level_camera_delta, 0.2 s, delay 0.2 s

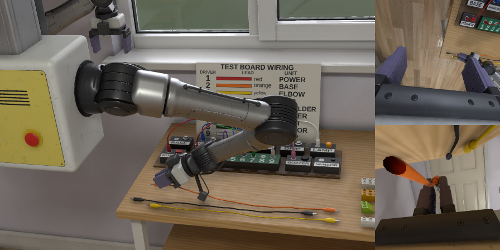R -165 912 1464, -84 50 19, -22 0 -98, 10. L -291 575 1723, 0 100 0, 96 0 -27, 94. Base. Camera 974, -4 45 89, 100 9 0

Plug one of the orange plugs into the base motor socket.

R499416542498465464490 L500500500 B500500500
